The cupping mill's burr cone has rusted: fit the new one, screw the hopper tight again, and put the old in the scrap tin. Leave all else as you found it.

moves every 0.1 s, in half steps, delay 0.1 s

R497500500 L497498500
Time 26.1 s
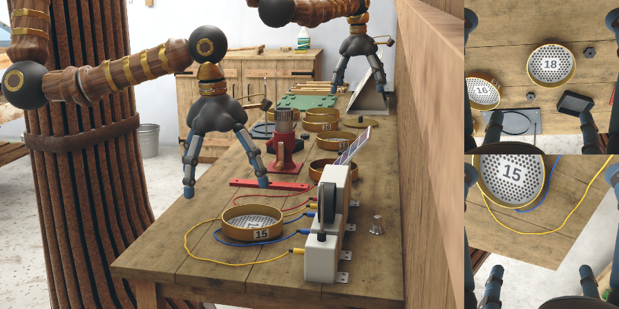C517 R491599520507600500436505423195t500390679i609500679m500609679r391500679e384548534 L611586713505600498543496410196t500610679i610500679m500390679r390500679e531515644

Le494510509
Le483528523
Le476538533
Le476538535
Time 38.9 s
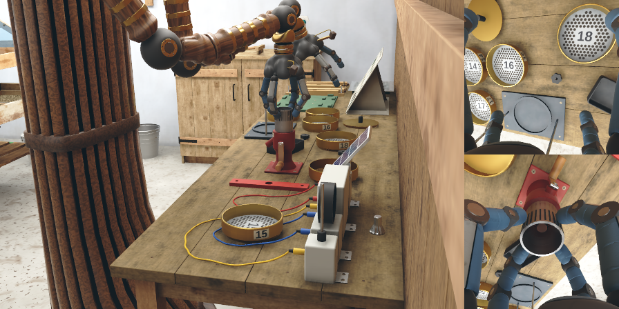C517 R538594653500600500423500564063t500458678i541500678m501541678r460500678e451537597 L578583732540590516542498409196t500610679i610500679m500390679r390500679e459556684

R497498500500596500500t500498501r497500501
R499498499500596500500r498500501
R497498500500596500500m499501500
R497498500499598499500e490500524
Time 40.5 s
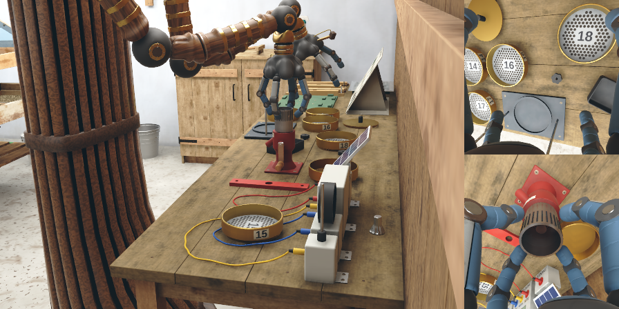C517 R538594654500600500584501445071t500455679i546500678m500545679r455500679e442537613 L578583732540590516542498409196t500610679i610500679m500390679r390500679e459556684

R496498499499596499500
R496498499500596500500e493492527
R497498500500598500500
R499498501500590500500
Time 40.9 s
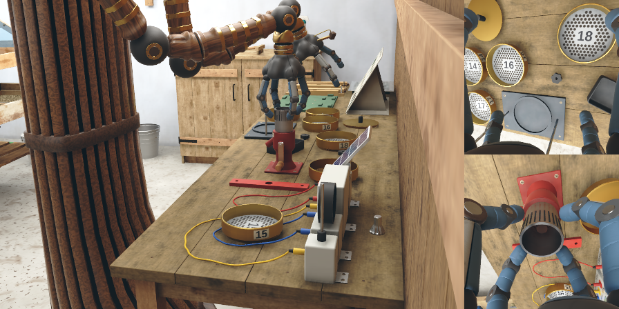C517 R538594654500600500514500401071t500455679i546500678m500545679r455500679e440536619 L578583732540590516542498409196t500610679i610500679m500390679r390500679e459556684

R499498499499554499500
R496498499499518499500
hold
hold
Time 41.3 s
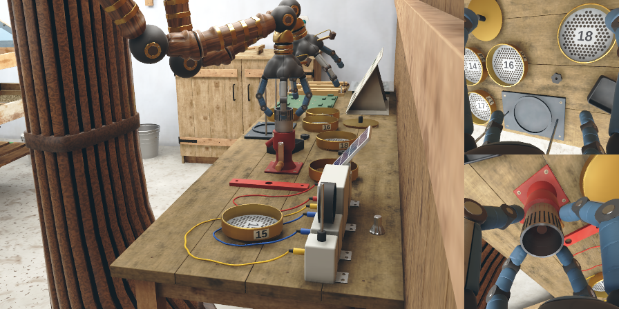C517 R538594654500600500489500401071t500455679i546500678m500545679r455500679e439536620 L578583732540590516542498409196t500610679i610500679m500390679r390500679e459556684

R497498500500496500500t500503500i498500500m500498500r503500500
R499498499500494500500t500509500i493500500m500492500r509500500
R497498497500494500500t500511500i489500500m500489500r511500500
R496498499500494500500t500505500i490500500m500490500r506500500
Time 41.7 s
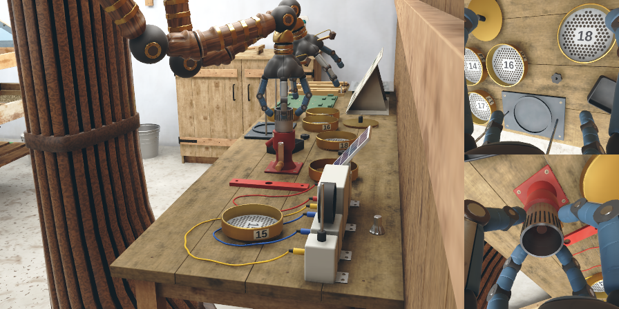C517 R538594654500600500492500400061t500461679i542500678m500541679r460500679e439536620 L578583732540590516542498409196t500610679i610500679m500390679r390500679e459556684

R497498500500486500500i496500501m500499500r500500499
R497498500500474500500t500505498i496500498m500494497r507500497
R497498500501452499500t500513494i485500493m501483492r519500492
R497498500501428499500t500520491i475500487m501472487r529500487
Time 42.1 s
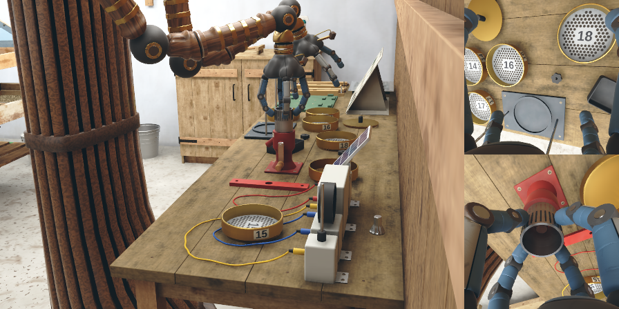C517 R538594654500600500508500400055t500464679i537500679m499538679r462500679e440536619 L578583732540590516542498409196t500610679i610500679m500390679r390500679e459556684

R499496499500412500500t500522490i472500486m501468485r532501485
R499496499500404500500i472500486m501468485r531501485
R499494499501400499500
R499494499501398499500t500521490
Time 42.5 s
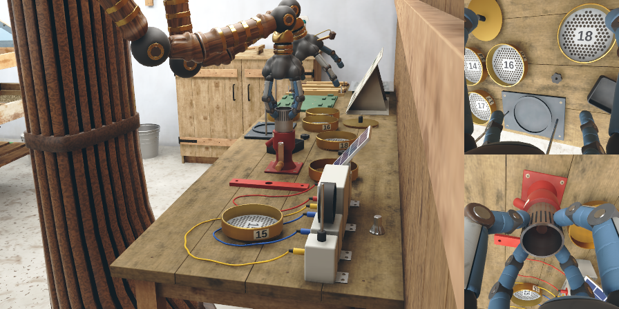C517 R537594654500600500577500436053t500465678i536499678m500537679r464500679e442538613 L578583732540590516542498409196t500610679i610500679m500390679r390500679e459556684

R500496500500400500500m500469485
R500496500500400500500e513496490
R500496500501398499500
R500496500501398499500
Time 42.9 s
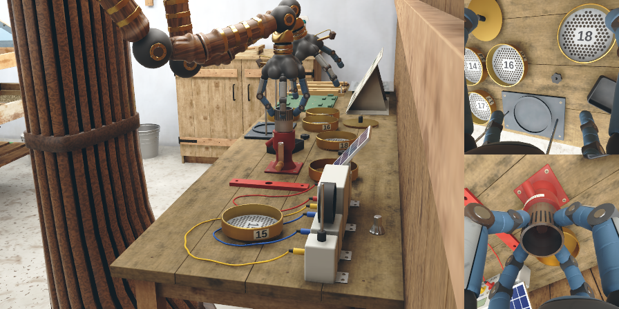C517 R537594653500600500600500499052t500465679i536499678m499537679r464499679e443538611 L578583732540590516542498409196t500610679i610500679m500390679r390500679e459556684

R500496500500400500500
R499496501500400500500t500520490i473501486m500470485r529501485
R499496501500400500500
R499496501500400500500
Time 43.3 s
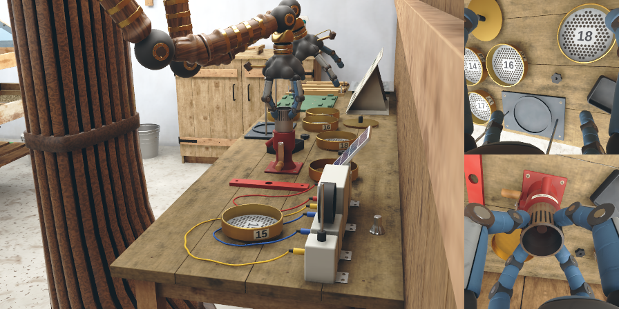C517 R537594653500600499564500577052t500465678i536499678m499537678r464499678e446538605 L578583732540590516542498409196t500610679i610500679m500390679r390500679e459556684

R499496501501398501500
R499496501503398500500e513496490
R499496501501400499500t500521490i472502486r530502485
R497496503500400500500
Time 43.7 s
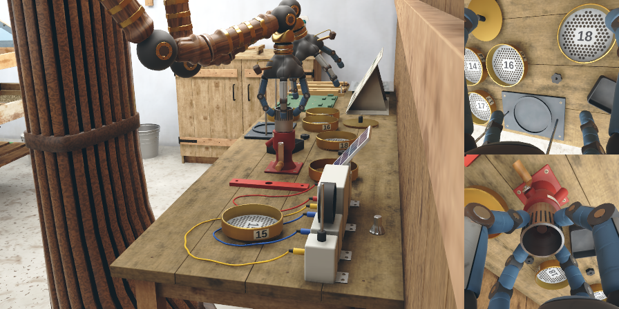C517 R538594653500600500501500600052t500465678i536499678m500537678r464499678e447538602 L578583732540590516542498409196t500610679i610500679m500390679r390500679e459556684

R497496503500398500500
R497496503500398500500
R497496503500400500500
R497496503501400501500
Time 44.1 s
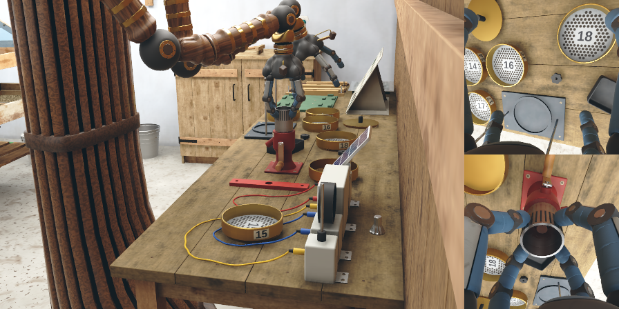C517 R538594653500600499430501571052t500465678i536499678m500537678r464499678e450538598 L578583732540590516542498409196t500610679i610500679m500390679r390500679e459556684

R496496501501398501500
R496496501500406500500
R496496501501442499500
Re501498504
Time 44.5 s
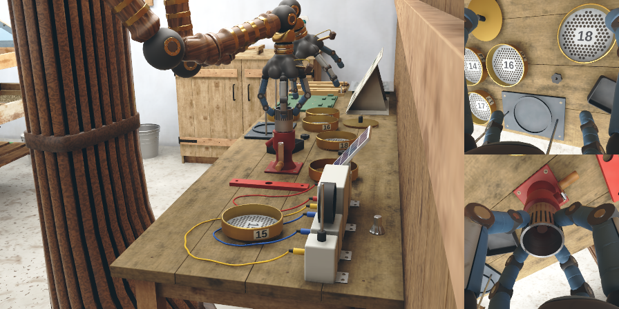C517 R538594653500600500400500505052t500465678i536499678m500537678r464500678e453537593 L578583732540590516542498409196t500610679i610500679m500390679r390500679e459556684

R496496501500498500500
hold
Rt500516493i478502490m500476489r523501490
R496496501500500500500t500505498i492501497m500492497r508500497
R496496501500498500500t500499500i501500500m500501500r499500500
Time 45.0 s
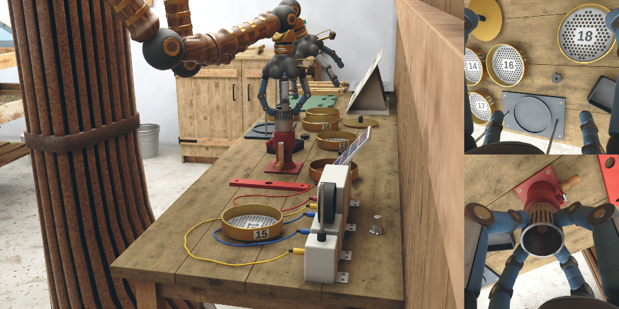C517 R538594653500600500400500504053t500465678i536499678m500537679r464500678e452537594 L578583732540590516542498409196t500610679i610500679m500390679r390500679e459556684

Rt500499500i501500500m500501500r499500500
R497496500500506500500t500499500i501500500m500502500r498500500
R497498500500516500500t500498500i501500500m500502500r498501500
R497498500500526500500t500494500i505501500m500505500r495501500
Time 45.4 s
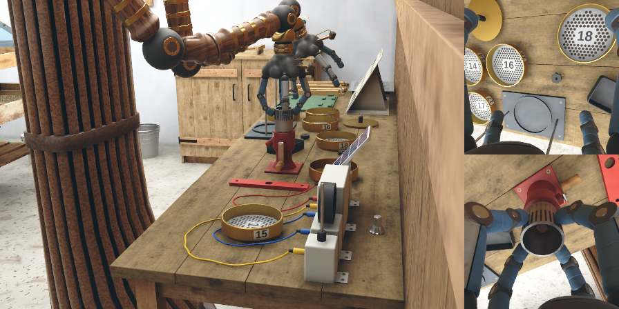C517 R538594654500600500400500504057t500462679i539499679m500539679r462499679e453537594 L578583732540590516542498409196t500610679i610500679m500390679r390500679e459556684

R497500497500552500500t500492500i508501500m500505500r493501500
R497500497500580500500t500494500i506501500m500504500
R497498500500594500500t500498500i502500500
R497498500500598500500
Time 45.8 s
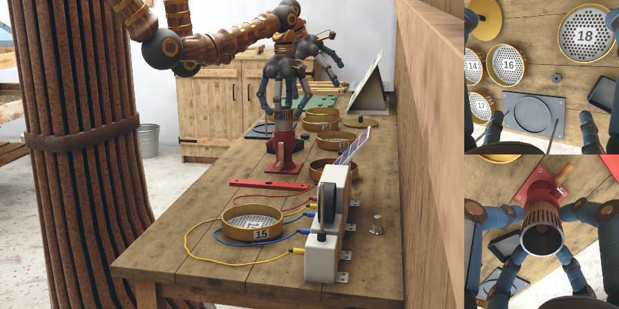C517 R538594653500600500414500551070t500455679i546500679m500544679r456500679e451537597 L578583732540590516542498409196t500610679i610500679m500390679r390500679e459556684

R496500499500600500500
R497498500500600500500
R499496499499600499500
R499498499499600499500e492500525
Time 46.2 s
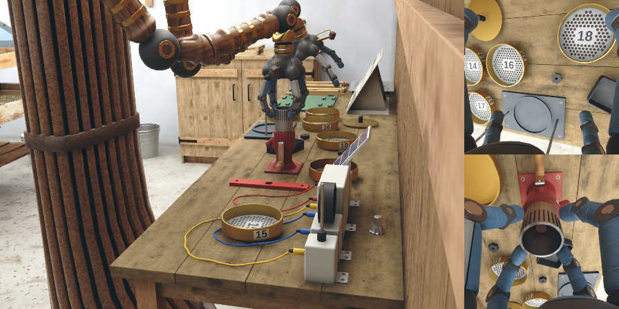C517 R538594654500600500465499594070t500455679i545500679m500545679r455500679e449538600 L578583732540590516542498409196t500610679i610500679m500390679r390500679e459556684

R497498500500600500500
R496498501500600500500
R497498500500600500500
R496498499500598500500
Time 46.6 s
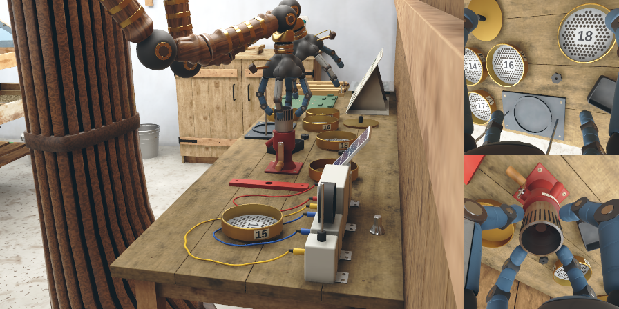C517 R538594654500600500542500591070t500455679i545500679m500545679r455500679e447538604 L578583732540590516542498409196t500610679i610500679m500390679r390500679e459556684

R497498497500598500500
R499498499500600500500
R497498500500600500500
R497498500500600500500e493494527
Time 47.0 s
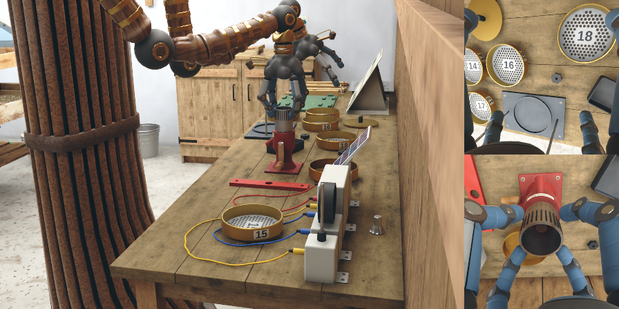C517 R538594653500600500594500535070t500455679i545500679m500545679r455500679e445538608 L578583732540590516542498409196t500610679i610500679m500390679r390500679e459556684

R497498500500600500500
R497498500500600500500
R497498497500600500500
R497498497499600499500
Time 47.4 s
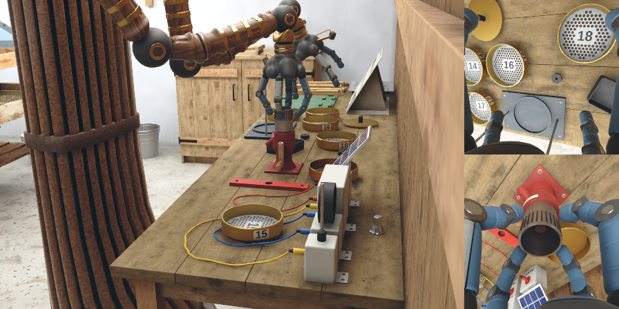C517 R538594654500600500591500459070t500455679i545500679m500545679r455500679e443537613 L578583732540590516542498409196t500610679i610500679m500390679r390500679e459556684

R497498500499600499500
R497498500500600500500
R497498500500600500500
R497498500500592500500e493490527
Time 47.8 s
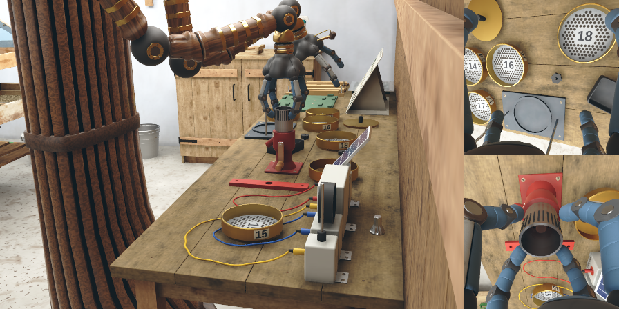C517 R538594653500600500526500404070t500455679i545500679m500545679r455500679e440536618 L578583732540590516542498409196t500610679i610500679m500390679r390500679e459556684

R496498499500556500500
hold
hold
hold
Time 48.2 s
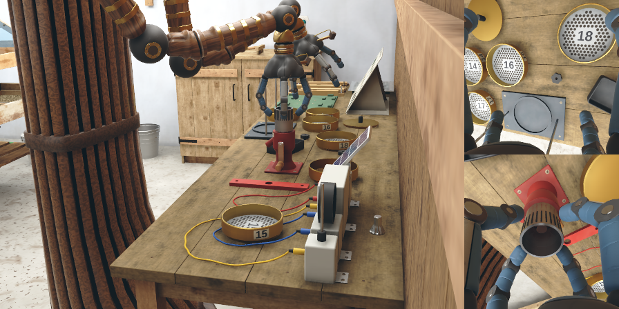C517 R538594653500600500492500400070t500455679i545500679m500545679r455500679e439536620 L578583732540590516542498409196t500610679i610500679m500390679r390500679e459556684

R497498500499498499500t500506500i495500500m500494500r506500500
R497498500499496499500t500512500i489500500m500488500r511500500
R497498500500494500500t500503499i496500499m500495499r505500499
R497498500500492500500t500510496i485500495m500485495r515500495
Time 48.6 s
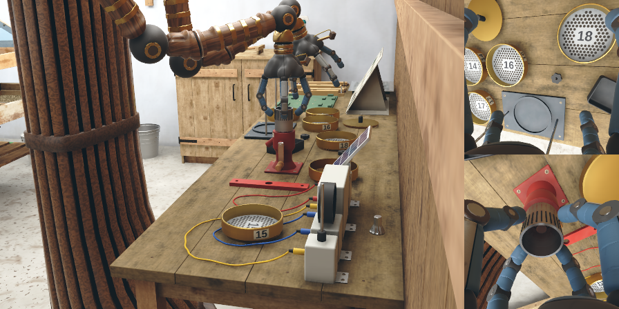C517 R538594653500600500494500400056t500463679i539500679m500539679r461500679e439536620 L578583732540590516542498409196t500610679i610500679m500390679r390500679e459556684

R497498500501486499500t500516492i477500489m500475488r524500489
R499496499501474499500t500521491i471500486m500469485r530500485
R499496499500452500500
R497494500500430500500i473501487
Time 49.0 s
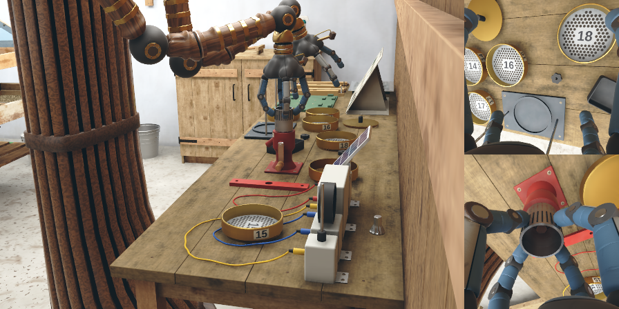C517 R538594653500600500511500401053t500465678i535499677m499537678r463499678e440536618 L578583732540590516542498409196t500610679i610500679m500390679r390500679e459556684

R499494499500412500500
R499494499500402500500
R499494499501400499500
R499494499501400499500
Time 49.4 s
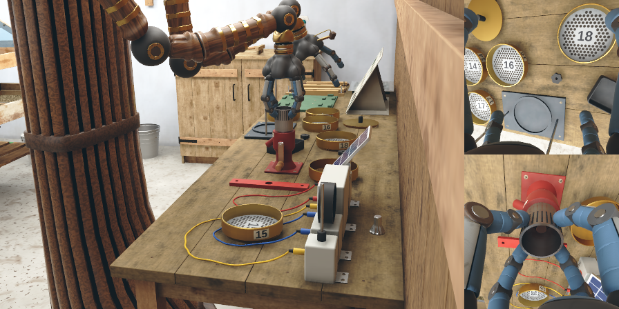C517 R538594654500600500565500424052t500465678i535499677m499537678r463499678e441537615 L578583732540590516542498409196t500610679i610500679m500390679r390500679e459556684

R499494499500400500500
R499494499500398500500
R499494499500398500500e511498489
R499494499501400499500
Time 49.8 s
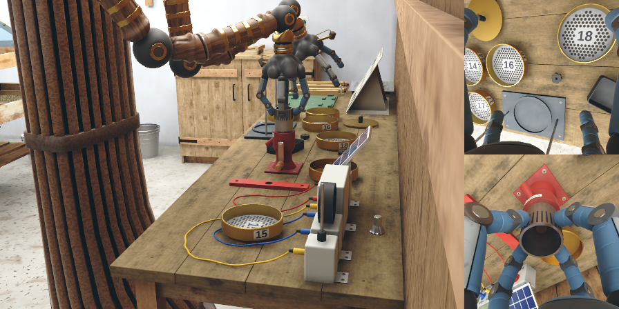C517 R538594653500600500600500502052t500464678i535499677m499536678r463499678e444538609 L578583732540590516542498409196t500610679i610500679m500390679r390500679e459556684

R500494500501400499500
R500494500500400500500m501471485r529502486
R500494500500400500500
R500494500501398499500
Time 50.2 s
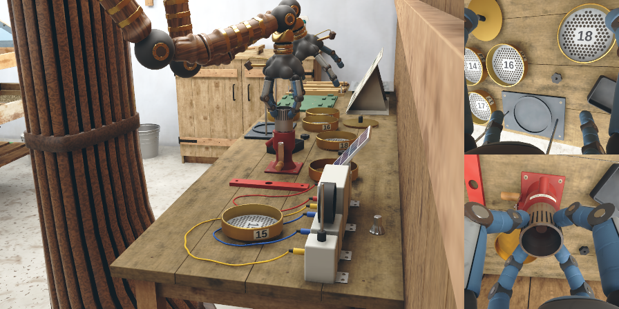C517 R537594653499600500570501572052t500464678i536499677m500536678r464500678e446538605 L578583732540590516542498409196t500610679i610500679m500390679r390500679e459556684

R500494500501398499500
R500494500501400499500
R499494501501400499500e511496489
R499494501501400499500
